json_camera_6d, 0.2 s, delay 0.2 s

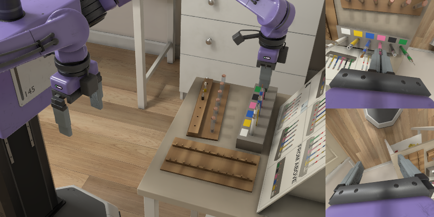R -176 16 968, 1 78 63, 52 -54 66, 94. L 285 -75 1250, 1 78 63, 34 -59 73, 7. Base. Camera 856, -1 -78 -63
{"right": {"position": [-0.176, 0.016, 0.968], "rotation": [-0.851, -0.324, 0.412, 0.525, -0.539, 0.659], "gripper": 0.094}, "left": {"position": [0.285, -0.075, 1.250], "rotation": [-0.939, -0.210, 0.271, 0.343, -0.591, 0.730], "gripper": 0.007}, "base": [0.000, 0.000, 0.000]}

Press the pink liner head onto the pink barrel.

{"right": {"position": [-0.174, 0.016, 0.969], "rotation": [-0.851, -0.326, 0.411, 0.525, -0.538, 0.660], "gripper": 0.094}, "left": {"position": [0.285, -0.077, 1.249], "rotation": [-0.939, -0.215, 0.268, 0.343, -0.591, 0.730], "gripper": 0.000}, "base": [0.000, 0.000, 0.000]}
